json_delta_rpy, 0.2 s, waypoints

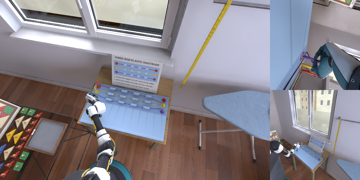R 647 -385 48, 72 -53 -45, 60 80 2, 0, tips 16 37 106, 19 55 109, 7 45 63, -10 43 56, -22 42 51. Base. Camera -13 -364 1118, 40 -27 -88, -58 -81 -1

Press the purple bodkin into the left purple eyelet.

{"arm": {"position": {"x": -2.9, "y": 0.4, "z": -12.7}, "rotation": {"roll": 0.1, "pitch": 0.9, "yaw": 0.1}, "thumb": {"thumb_x": 4.8, "thumb_y": 19.2, "thumb_z": -12.5}, "index": {"index_x": 5.0, "index_y": -20.1, "index_z": -15.2}, "middle": {"middle_x": 0.0, "middle_y": 0.0, "middle_z": -0.1}, "ring": {"ring_x": -0.1, "ring_y": 0.1, "ring_z": -0.4}, "little": {"little_x": 0.4, "little_y": 0.0, "little_z": 0.1}}}
